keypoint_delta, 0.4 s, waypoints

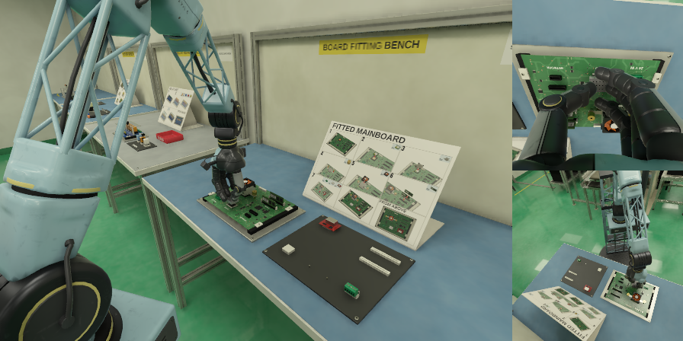R -104 458 836, -1 100 4, -64 -4 77, 14, tips 0 -14 175, 30 4 176, 0 24 180, -30 5 175. Base. Camera 527, -2 41 91, 100 5 0

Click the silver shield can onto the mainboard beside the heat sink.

R499507501489500513507500491t500509495i500500500m500487496r500500500 B500500500
